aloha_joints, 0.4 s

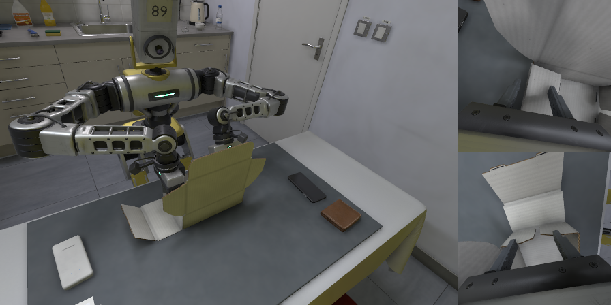R joints 99 36 -97 106 -85 86 -21, 422 -118 843, 3 1 -100, -100 -1 -3, 73. L joints 84 37 -84 124 57 -93 86, 436 99 846, 50 0 -86, 1 -100 0, 56. Torso joints 273. Base. Camera 932 -298 1412, -64 48 -59, 55 83 8
[1.470, 0.639, -1.471, 2.165, 1.001, -1.616, 1.499, 0.51, 1.732, 0.633, -1.691, 1.857, -1.476, 1.494, -0.363, 0.66, 0.273, 0.000, 0.000, 0.000]

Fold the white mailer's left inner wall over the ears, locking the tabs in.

[1.412, 0.648, -1.513, 2.150, 0.931, -1.574, 1.495, 0.30, 1.704, 0.621, -1.710, 1.826, -1.477, 1.486, -0.384, 0.67, 0.272, 0.000, 0.000, 0.000]
